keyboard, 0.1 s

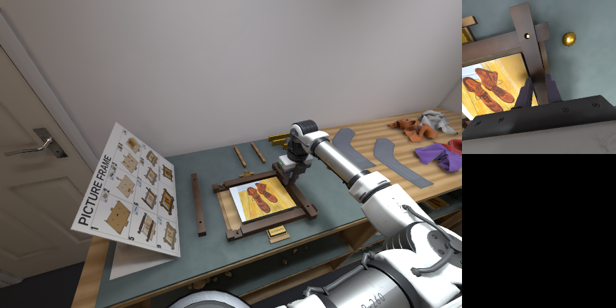R 230 511 457, 2 100 0, 96 -2 29, 25. Base. Camera 1427, 0 64 77, 100 0 0

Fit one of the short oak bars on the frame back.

> x25
